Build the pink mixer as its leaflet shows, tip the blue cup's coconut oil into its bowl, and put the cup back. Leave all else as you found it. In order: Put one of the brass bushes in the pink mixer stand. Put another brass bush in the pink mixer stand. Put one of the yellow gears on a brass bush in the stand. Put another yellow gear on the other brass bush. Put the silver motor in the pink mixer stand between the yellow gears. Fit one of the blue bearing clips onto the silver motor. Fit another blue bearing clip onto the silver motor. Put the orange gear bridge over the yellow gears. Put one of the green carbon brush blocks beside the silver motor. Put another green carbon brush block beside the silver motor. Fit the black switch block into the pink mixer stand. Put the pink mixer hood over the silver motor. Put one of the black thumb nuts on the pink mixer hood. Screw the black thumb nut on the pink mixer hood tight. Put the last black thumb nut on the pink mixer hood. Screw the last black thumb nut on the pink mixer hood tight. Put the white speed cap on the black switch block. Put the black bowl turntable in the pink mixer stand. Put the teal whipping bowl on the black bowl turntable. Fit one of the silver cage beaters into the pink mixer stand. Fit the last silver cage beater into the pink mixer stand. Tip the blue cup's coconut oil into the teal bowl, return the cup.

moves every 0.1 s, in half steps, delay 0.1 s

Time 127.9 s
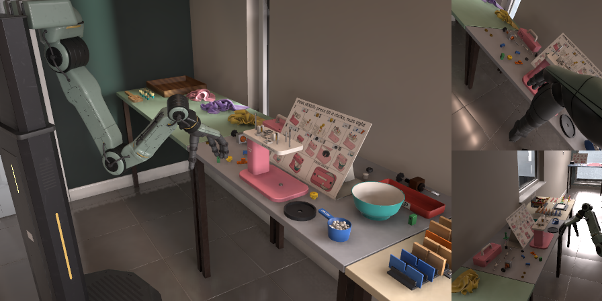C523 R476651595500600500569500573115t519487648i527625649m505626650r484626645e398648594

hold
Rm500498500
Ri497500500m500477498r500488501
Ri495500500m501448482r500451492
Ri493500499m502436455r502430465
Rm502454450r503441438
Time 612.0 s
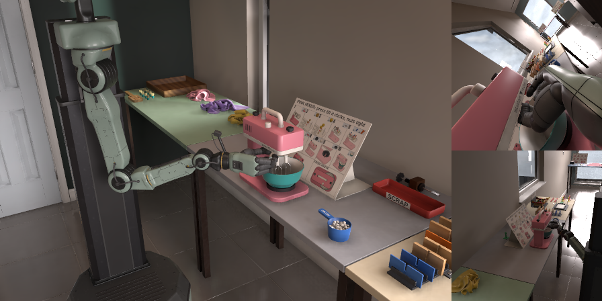C523 R537648593591498542542505409009t522536629i524576631m508552589r487548580e391676613

R467500484
R470498484500500500500
R475496483500500503500
R493488479501498511500
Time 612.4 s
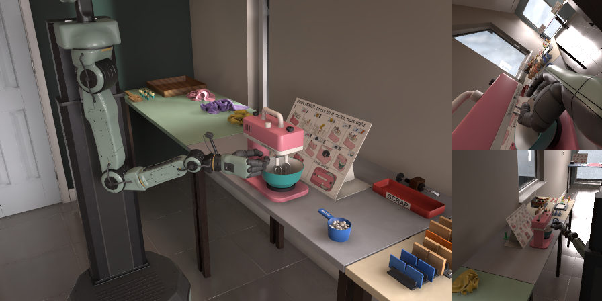C523 R530648589591498542542505409009t522536629i524576631m508552589r487548580e385676614

R513480477501496518500
R526470480500494523500
R527464483498494522500
R513466487498496512500
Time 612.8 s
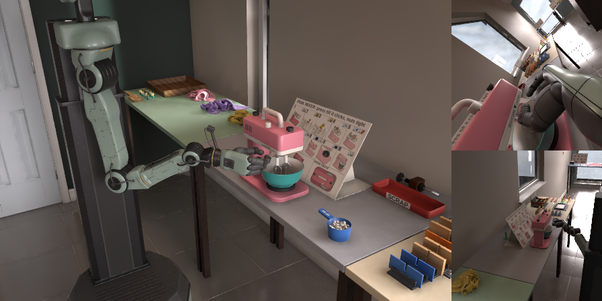C523 R533643585589510545544512411009t522536629i524576631m508552589r487548580e397675610

R497468490498498499500
R486470492497500488500
R479468494498502480500
R468478498497504475500
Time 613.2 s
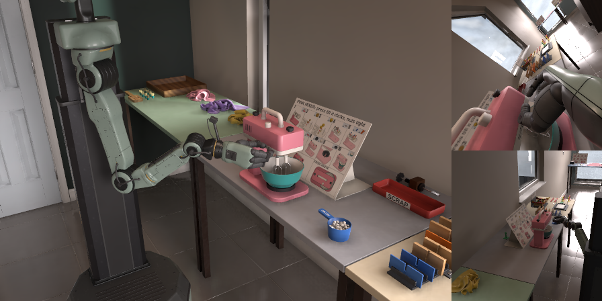C523 R532636583588508546545509411009t522536629i524576631m508552589r487548580e396675609

R463486501497508472500
R464484500499506476500
R473482499500504484500
R487488497499502492500
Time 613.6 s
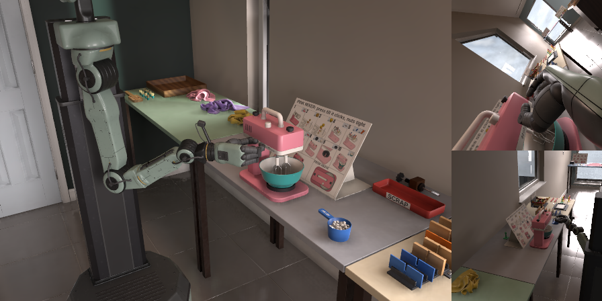C523 R525631582590493542542499409009t522536629i524576631m508552589r487548580e387676613

R496496499
hold
hold
hold
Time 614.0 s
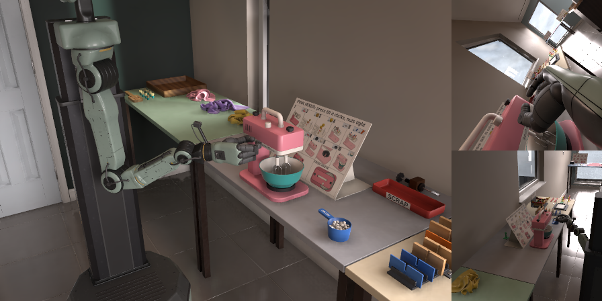C523 R524630582590491542542498409009t522536629i524576631m508552589r487548580e386676613

Rt500497505i499504506m500500505
Rt500484516i499519517m499506527
Rt499467520i501536519m498533552
Rt501458513i504539511m499560552
Rt499468503i506527501m501563530
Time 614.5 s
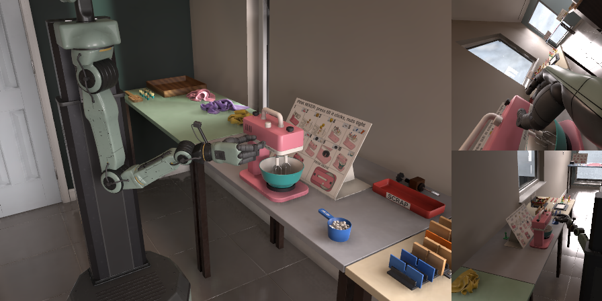C523 R524630582590491542542498409057t522512648i523606651m506569632r487548580e387676613

Rt498483497i507512498m503538507
Rt497494498m502519500
hold
hold
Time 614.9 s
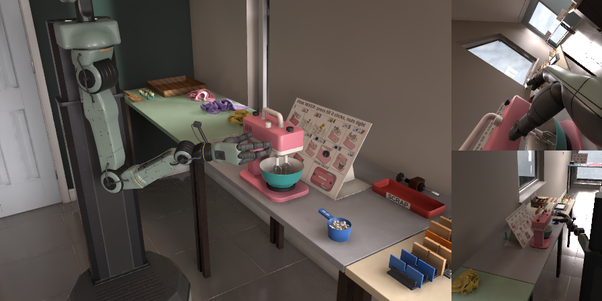C523 R524630582590491542542498409115t520487648i531625649m508623650r487548580e387676613

hold
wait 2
Rt500508501i500494501m500497500
R498500499t500511501i500491501m500493500
Rt500513501i500489501m500490500
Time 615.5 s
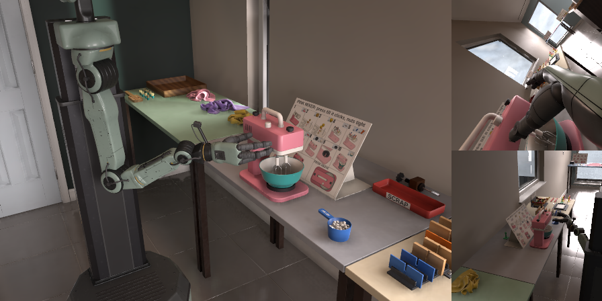C523 R524630582590491542542498409112t520491648i531621650m508624650r487548580e386676613

Rt500511500i500490500m500490500
Rt500511500i500489500m500490500
Rt500511500i500490500m500489500
Rt500511500i500490500m500489500
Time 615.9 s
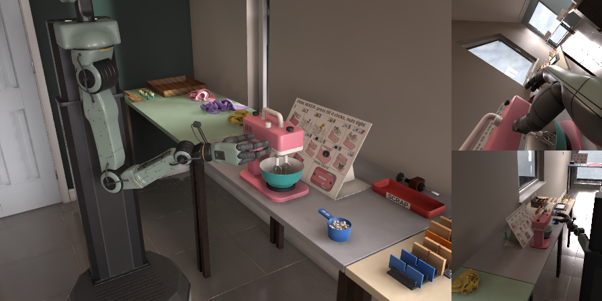C523 R523630582590491542542498409084t520506649i531607650m508611650r487548580e386676613

Rt500511500i500490500m500489500
Rt500510500i500489500m500489500
Rt500510500i500489500m500489500
Rt500509500i500489500m500489500
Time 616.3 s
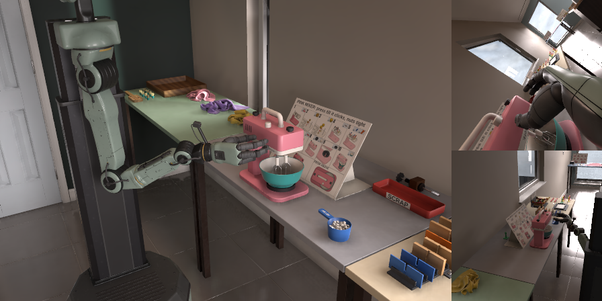C523 R523630582590491542542498409057t520519649i531594650m508597650r487548580e386676613

Rt500509500i500489500m500489500
R500496500t500509500m500489500
R500490500t500509500i500494500m500493500e500490500
R500482500t500503500i500495500m500495500e499480502
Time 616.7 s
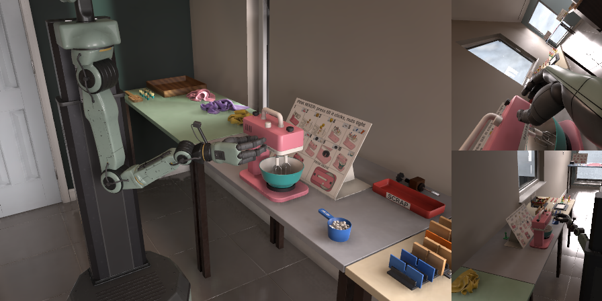C523 R523629582590491542542498409033t520530649i531581650m508583650r487548580e387676613

R500474500t500503500m500496500e499472502
R498468499t500502499i500497499m500497499e499466502
R498460499t500500499i500499500m500499500e500460500
R500452500t500501500m500499500e503458500
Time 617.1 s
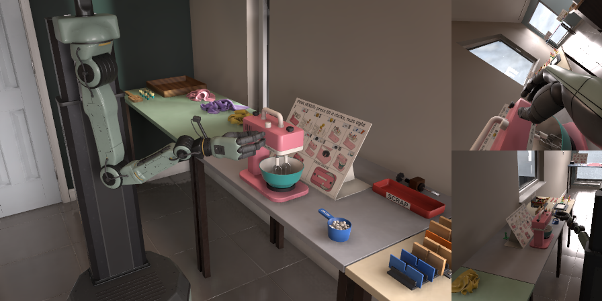C523 R523623582590491542542498409024t520535648i531576650m508578650r487548580e386668613

R500446500i500501500e507458498
R500454500e503460500
R500462500e500460500
R500462500e500460500
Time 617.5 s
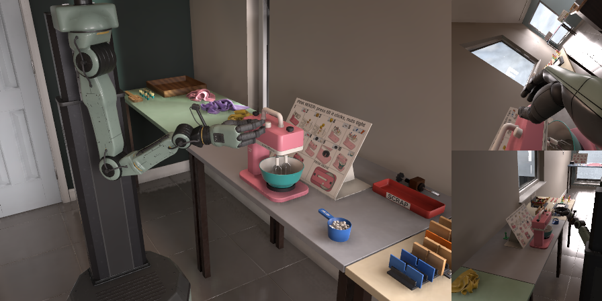C523 R523612582590491542542498409023t520535649i531577650m508577650r487548580e387659613

R500460500e500460500
R500458500e500460500
R500460500e500460500
R500460500e500460500
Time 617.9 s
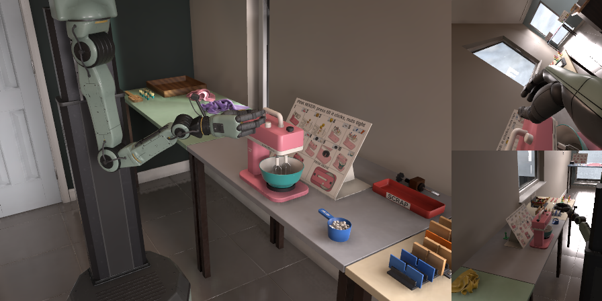C523 R523603582590491542542498409023t520535649i531577650m508577650r487548580e387650613

R500460500e500460500
R500462500e499460502
R500460500e500460500
R500460500e500460500
